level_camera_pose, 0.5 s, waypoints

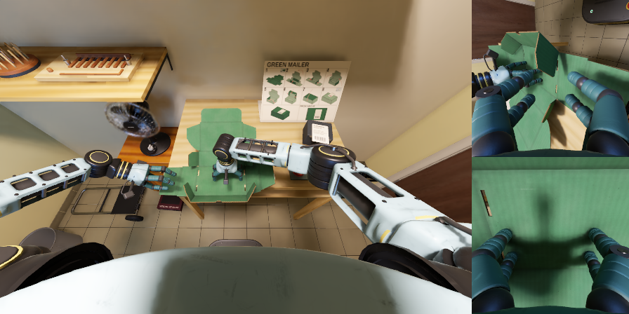R -36 647 308, 0 100 0, -100 0 -1, 100, tips 19 -58 131, 19 58 131, -19 58 131, -19 -57 131. L -259 566 245, 78 63 1, -63 78 -1, 44, tips 19 30 131, 19 -30 131, -19 -30 131, -19 30 132. Base. Head 0 58. Camera 1523, 0 85 53, 100 0 0
R491662327500600500400500499100t500500500i500500500m500500500r500500500 L435641311578563501437578499044t500500500i500500500m500500500r500500500 B500500500 E500500

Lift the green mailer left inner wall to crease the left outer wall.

R491664327500600500400500499098t501502501i500500501m500500501r500502500 L416660304571570501430571499045
